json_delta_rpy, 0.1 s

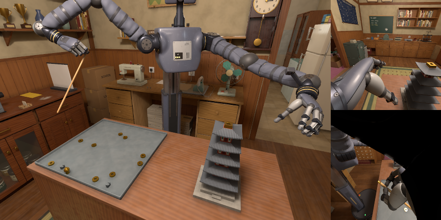R 140 -555 480, -33 57 -75, 80 59 10, 0, tips 18 36 106, 19 55 107, 7 45 64, -10 43 56, -22 41 52. L 787 145 293, 3 -70 -71, -93 24 -28, 96, tips 15 12 123, 21 -106 124, 4 -106 125, -13 -107 122, -28 -104 102. Base. Camera 1151 -387 580, -88 23 -42, 26 97 -1

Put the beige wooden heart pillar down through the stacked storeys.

{"right": {"position": {"x": 6.3, "y": 4.8, "z": 14.9}, "rotation": {"roll": 2.7, "pitch": 0.8, "yaw": -1.6}}}
